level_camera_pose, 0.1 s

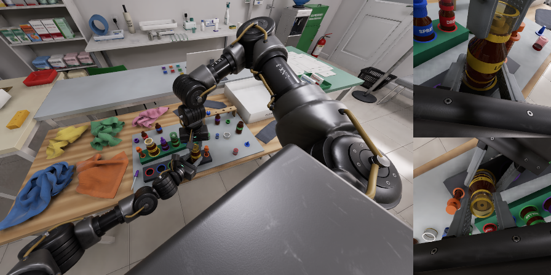R -52 516 357, -1 100 -1, -99 -1 -17, 33. L -55 584 354, 48 32 81, 86 1 -51, 46. Base. Head -36 51. Camera 636, 0 78 63, 100 0 0
R487629339499600499401499483033 L486646338548532581586501449046 B500500500 E500500

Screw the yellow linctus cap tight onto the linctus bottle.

R488630339500600500401500483023 L486646338549531581586500448035
